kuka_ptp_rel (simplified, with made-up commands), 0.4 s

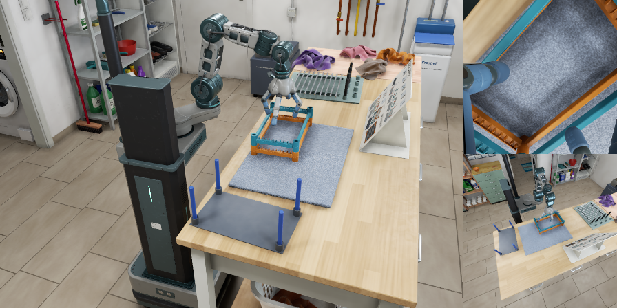R joints 40 53 5 106 0 69 -3, 164 -445 1022, 0 -1 -100, -1 -100 1, 92, tips 0 -56 158, 124 0 138, 0 55 158, -124 0 138. Torso joints 582. Base. Camera -1326 -777 1812, 78 30 -55, 33 -94 -4

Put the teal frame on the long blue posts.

PTP_REL {A1 -0.09, A2 0.05, A3 4.85, A4 2.84, A5 0.06, A6 -7.72, A7 -0.03}
GRIP(92.4)
